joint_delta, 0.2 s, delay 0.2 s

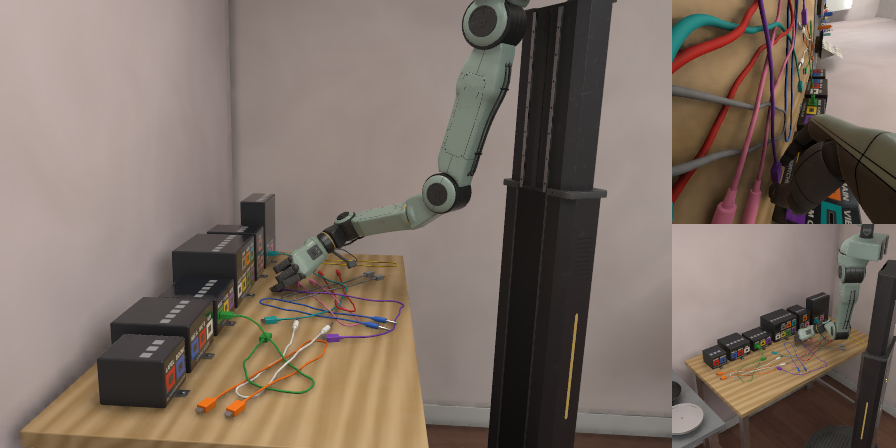R joints 59 8 65 65 -63 -159, 502 -350 20, 64 -45 -62, 57 82 0, 17, tips 20 31 148, 20 82 150, 8 52 89, -13 48 79. Torso joints 793. Base. Camera 862 1182 525, -32 -93 -20, -95 32 1

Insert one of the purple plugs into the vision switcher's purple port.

R489474522505545517499t500500500i500500500m500500500r500500500
